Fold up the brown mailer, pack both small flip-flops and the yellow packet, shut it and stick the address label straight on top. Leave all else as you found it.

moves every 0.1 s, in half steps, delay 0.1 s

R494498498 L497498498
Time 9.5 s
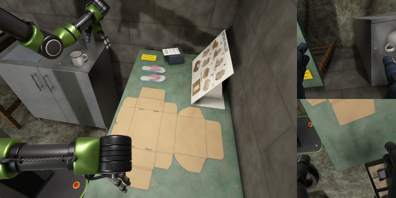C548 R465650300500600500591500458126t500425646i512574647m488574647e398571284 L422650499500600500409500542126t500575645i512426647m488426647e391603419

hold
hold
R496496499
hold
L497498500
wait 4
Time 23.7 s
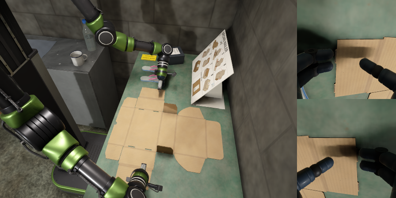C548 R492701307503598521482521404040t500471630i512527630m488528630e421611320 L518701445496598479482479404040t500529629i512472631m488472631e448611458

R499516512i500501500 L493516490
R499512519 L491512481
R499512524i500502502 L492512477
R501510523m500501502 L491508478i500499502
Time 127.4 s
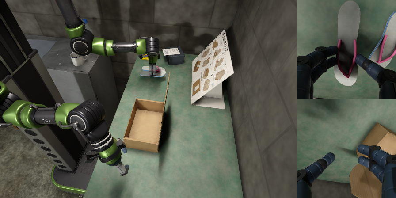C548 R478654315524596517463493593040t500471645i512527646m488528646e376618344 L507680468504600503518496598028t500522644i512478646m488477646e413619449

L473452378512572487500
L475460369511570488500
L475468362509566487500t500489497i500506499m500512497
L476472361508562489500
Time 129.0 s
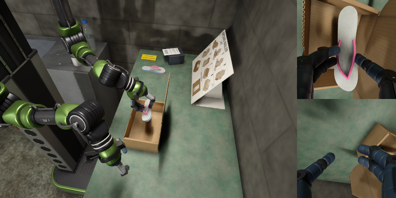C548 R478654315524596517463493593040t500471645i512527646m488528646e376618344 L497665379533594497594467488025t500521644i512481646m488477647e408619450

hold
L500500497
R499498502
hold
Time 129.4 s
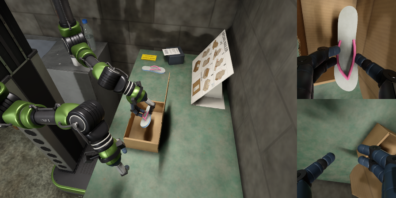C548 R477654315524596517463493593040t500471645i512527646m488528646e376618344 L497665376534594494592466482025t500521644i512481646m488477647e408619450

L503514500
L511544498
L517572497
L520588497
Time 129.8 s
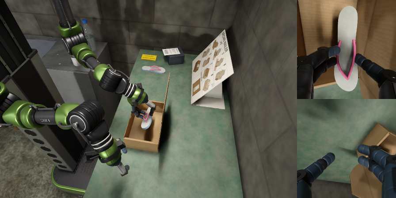C548 R478654315524596517463493593040t500471645i512527646m488528646e376618344 L498671375534594494592466482025t500521644i512481646m488477647e409619449

L517592497
L514592498
L511580498
L504562501
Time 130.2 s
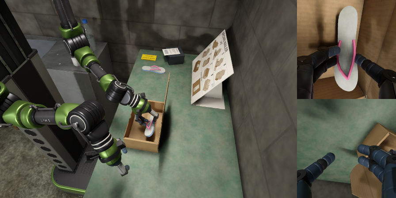C548 R478654315524596517463493593040t500471645i512527646m488528646e376618344 L501687375534594494592466482025t500521644i512481646m488477647e412619445

L502540501
L499524502
L499514502t500495499i500503499m500508498
Lt500499500i500499500m500501500
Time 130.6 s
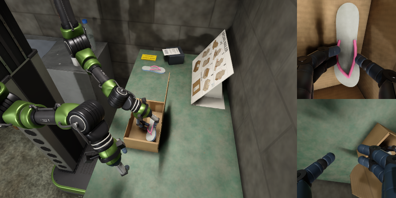C548 R478654315524596517463493593040t500471645i512527646m488528646e376618344 L502692375534594494592465482026t500522645i512481646m488476647e414619444

Lt500501500i500498501m500499500
Lt500501500i500496501m500498500
Lt500502499i500494501m500497499
Lt500506499i500487501m500493499
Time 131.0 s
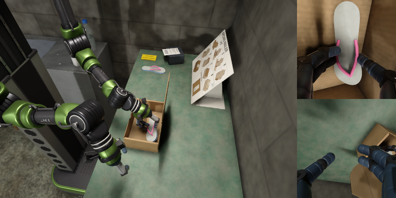C548 R478654315524596517463493593040t500471645i512527646m488528646e376618344 L502692374534594494592465482031t500526645i512482645m488474647e414619444

L498504503t500508500i500483502m500492499
Lt500508500i500482502m500496500
Lt500504501i500492501
Lt500500501i500501500m500501500
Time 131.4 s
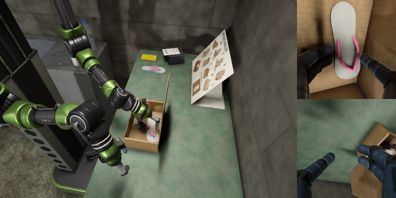C548 R478654315524596517463493593040t500471645i512527646m488528646e376618344 L502693375534594494592466482051t500534645i512465647m488467647e414619444

L493486502
L485464504
L476434505t500499500
L471408506
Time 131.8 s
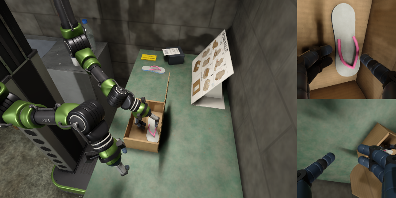C548 R478654315524596517463493593040t500471645i512527646m488528646e376618344 L500688375534594494592465483048t500533646i512468647m488468647e412619446

L473392527499498502500
L483390564498492503500
L496406606494478508500t500501500
L507430639488456513500
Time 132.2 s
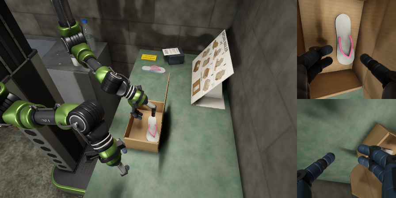C548 R478654315524596517463493593040t500471645i512527646m488528646e376618344 L497670384533594494593467487048t500533646i512468647m488468647e405619454

L515456658485442517500i500499500m500499500
L518476667484436518500
L519488670487438518500t500501500
L520496671490440517500m500499500
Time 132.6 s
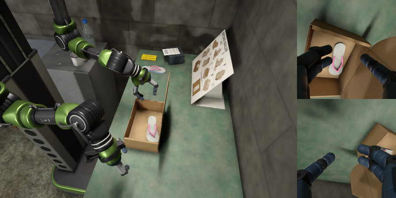C548 R478654315524596517463493593040t500471645i512527646m488528646e377618344 L500665411525597494595477522049t500534646i512467647m488467647e397618457

L519502673492442514500t500501500i500499500m500499500
L522506673492442514500
L522512673495444514500t500501500i500498500m500499500
L522516673495444514500i500499500m500499500
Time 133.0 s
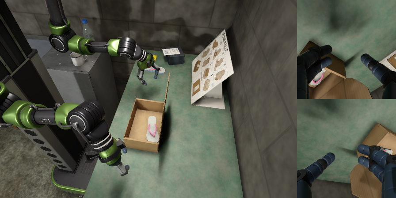C548 R478654315524596517463493593040t500471645i512527646m488528646e376618344 L503665439517598496584487553051t500534646i512466647m488467647e395618453

L522520673497442515500t500502500i500499500m500498500
L522524673498440513500i500499500
L523528671499436514500t500502500i500498500m500498500
L523534671501432516500
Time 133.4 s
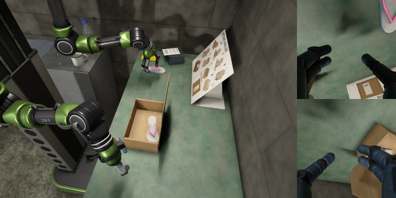C548 R478654315524596517463493593040t500471645i512527646m488528646e376618344 L506669467510599497563496578054t500536646i512465646m488465646e404619449

L522546665501430516500
L521560657503430517500
L516558623503444512500
L509538576504466508500
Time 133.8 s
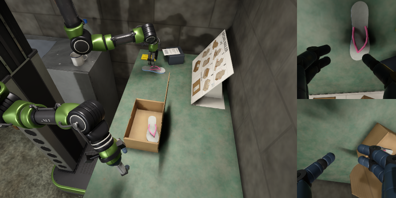C548 R478654315524596517463493593040t500471645i512527646m488528646e376618344 L510678493502600499529501596055t500537646i512464646m488464646e421618453

L502518534
hold
hold
hold
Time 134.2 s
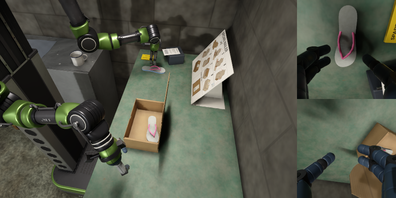C548 R478654315524596517463493593040t500471645i512527646m488528646e376618344 L510680497500600500523500597055t500537646i512464646m488464646e424618454

L498540499500496500500
L497576498500494500500
L495584496
L497564498
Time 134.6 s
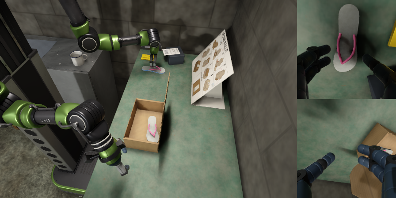C548 R478654315524596517463493593040t500471645i512527646m488528646e376618344 L510690497500600500521500598055t500537646i512464646m488464646e425618454

L498538499
L498522499t500496500i500504500m500504500
Lt500488500i500512500m500512500
L497504500t500488500i500512500m500512500
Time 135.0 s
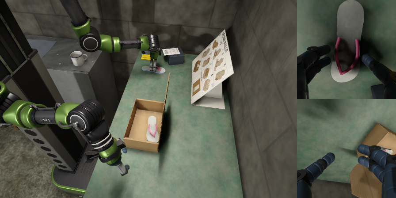C548 R478654315524596517463493593040t500471645i512527646m488528646e376618344 L510695497500600500520500598047t500532646i512468647m488468647e426617455

Lt500487500i500512500m500512500
Lt500497499i500501500m500500499
L498500499t500493497i500505498m500503498
Lt500489496i500509497m500507498
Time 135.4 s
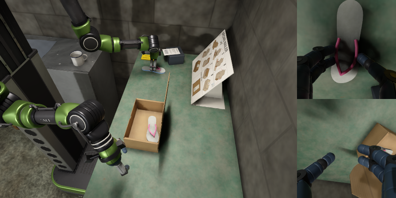C548 R478654315524596517463493593040t500471645i512527646m488528646e376618344 L510695497500600500520500598036t500526646i512473647m488474646e426617455

Lt500489496i500510497m500508498
L498496499t500488496i500511497m500510498
L497484500t500489497
L497468500t500494499i500507499m500506499
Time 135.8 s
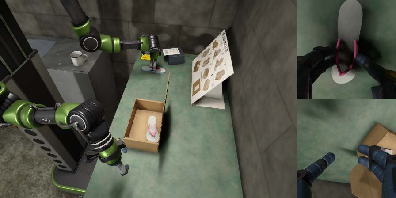C548 R478654315524596517463493593040t500471645i512527646m488528646e376618344 L510695497500600500521500598030t500523644i512475646m488476646e426618455

L497446500
L498426493500502500500
L493416465498518499500t500493499i500506499m500507499
L487418431497536498500
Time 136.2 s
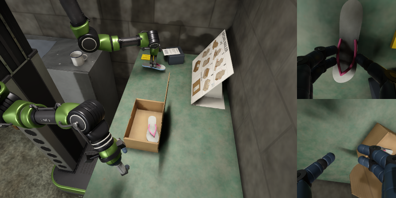C548 R478654315524596517463493593040t500471645i512527646m488528646e376618344 L510684496501600500523500597030t500524645i512476646m488477646e423618454

L480430396497552500500t500491498i500507498m500507498
L475442372498560503500t500490497i500508498m500508498
L473454361496562505500t500489496i500509497m500509497
L472464355495560506500
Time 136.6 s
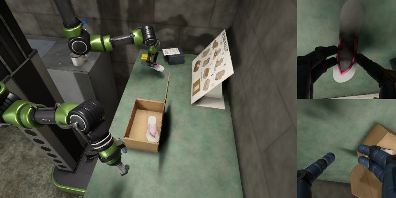C548 R478654315524596517463493593040t500471645i512527646m488528646e376618344 L507674476499600499552501585028t500523645i512477646m488477646e412619450

L474472354497556508500t500489496i500510497m500510497
L474476354497552508500t500489497m500510497
L474478354497550508500
L472480353497548508500
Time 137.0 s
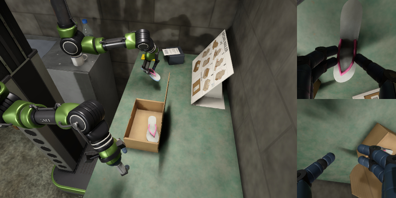C548 R478654315524596517463493593040t500471645i512527646m488528646e376618344 L503669452495600499576505565027t500522644i512478646m488477646e406619450

L473482351496548509500
L473484351494548511500
L474486349496548512500
L474488349495548514500
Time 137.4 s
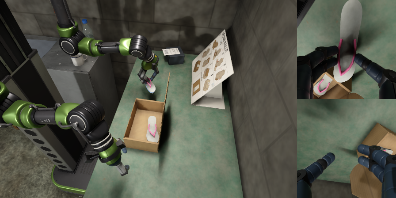C548 R478654315524596517463493593040t500471645i512527646m488528646e376618344 L498666427489599500591510541026t500521644i512478646m488478646e408619450

L474490349495550514500
L474490349493552517500
L474492349491556518500
L474494349491558523500
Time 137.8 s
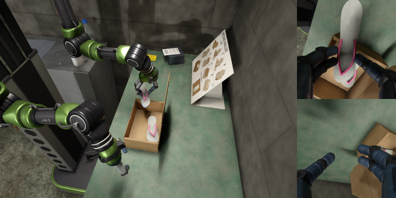C548 R478654315524596517463493593040t500471645i512527646m488528646e376618344 L494665402481598502597519512026t500521644i512478646m488478646e416619445

L479498350493554527500
L482502360495546526500
L489502400497530520500
L493500445497516510500
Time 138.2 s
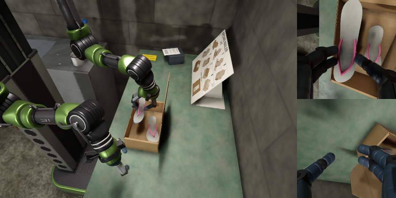C548 R478654315524596517463493593040t500471645i512527646m488528646e376618344 L491665379468595507593532485026t500521644i512478646m488478646e427616434

hold
Lt500492498i500507498m500509498
Lt500495499i500505499m500507498
Lt500494499
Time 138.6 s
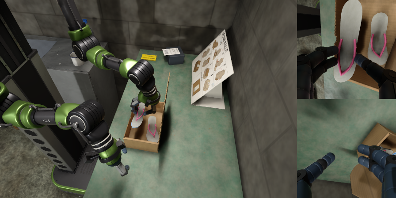C548 R478654315524596517463493593040t500471645i512527646m488528646e376618344 L491665377467594507592534482027t500522645i512478646m488478646e428616433

hold
L500506500
L502530501
L502560501
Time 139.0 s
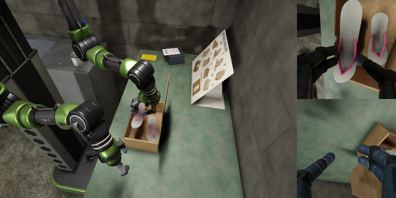C548 R478654315524596517463493593040t500471645i512527646m488528646e376618344 L491666377467594507592534482028t500523645i512478646m488478646e428616433

L500582503
L498592503t500491497i500506498
L492592504t500490497i500507498m500508498
L489590504t500489497i500508498m500509498
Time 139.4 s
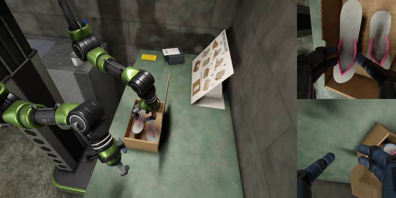C548 R478654315524596517463493593040t500471645i512527646m488528646e376618344 L491681377466594507592534482028t500523645i512478646m488478646e428616433

L490572503t500489496i500509497
L493550502t500488496i500510497m500510497
L496528502
L497518500t500492498i500507498m500508498
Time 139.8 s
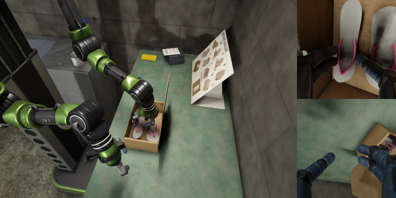C548 R478654315524596517463493593040t500471645i512527646m488528646e376618344 L490691377466594507592534482026t500522645i512478646m488478646e429616432

Lt500497499i500502499m500502499
Lt500501500i500499500m500499500
Lt500502500i500497500m500498500
Lt500503500i500497500m500497500
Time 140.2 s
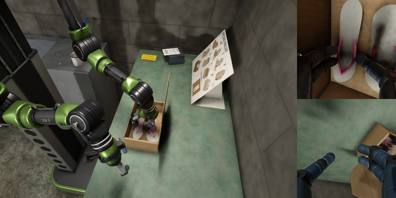C548 R478654315524596517463493593040t500471645i512527646m488528646e376618344 L490693377467594507592534482031t500524645i512476646m488476646e429616432

Lt500504500i500496500m500496500
Lt500508500i500493500m500493500
Li500495500
hold
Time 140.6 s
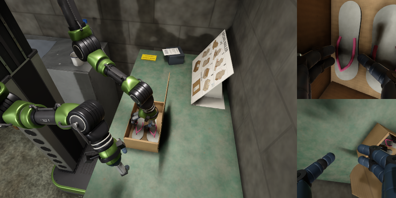C548 R478654315524596517463493593040t500471645i512527646m488528646e376618344 L490692377467594507592534482044t500531645i512470646m488470646e429616432

Lt500503500
L500496503t500503500
L507476500
L513452499
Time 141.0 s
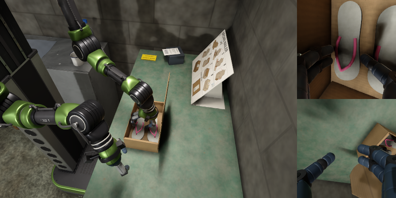C548 R478654315524596517463493593040t500471645i512527646m488528646e376618344 L490692377467594507592534482048t500534645i512469646m488468646e429616432

L508420499t500500501
L500400507t500499500
L494392545500496500500
L494398590503492500500t500501500i500498501m500499501
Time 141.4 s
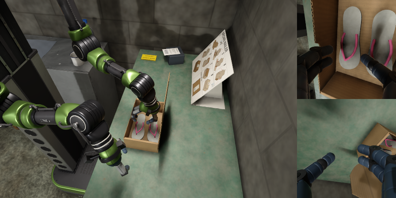C548 R478654315524596517463493593040t500471645i512527646m488528646e376618344 L491677378467594506593533483047t500533645i512469646m488468646e427616434

L497422635509474494500t500501500m500499500
L501448660514458488500t500502500i500496500m500497500
L505470672515446486500t500502500
L507484676515446486500t500503500i500496500m500496500
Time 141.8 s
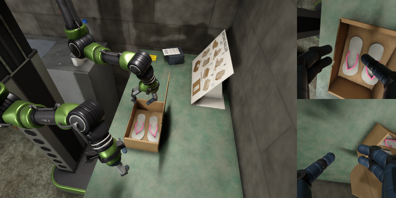C548 R478654315524596517463493593040t500471645i512527646m488528646e376618344 L492666402471596505596529503052t500535645i512466647m488466646e418619444

L508492678515448486500
L508496678512450487500t500503500i500497500m500497500
L508502678512452487500
L510506679511452488500t500504500i500497500m500497500
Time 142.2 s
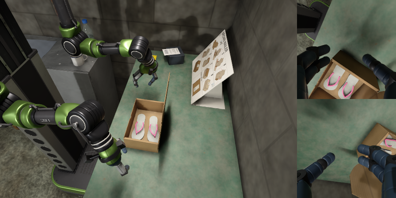C548 R478654315524596517463493593040t500471645i512527646m488528646e376618344 L494665431477597503592521533058t500538645i512463647m488463646e408619450

L510508679511454488500t500503500m500497500
L510512679509454487500t500504500i500497500m500496500
L510514679509454487500t500502500
L510516679508454489500t500503500i500496500m500496500
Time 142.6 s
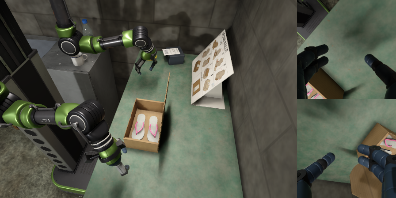C548 R478654315524596517463493593040t500471645i512527646m488528646e376618344 L496667461483599502581513557065t500542645i512460647m488459646e405619449

L510520679508454489500
L511522677507454488500t500504500i500496500m500496500
L509524676507452488500
L509526676507448488500t500504500i500496500m500497500
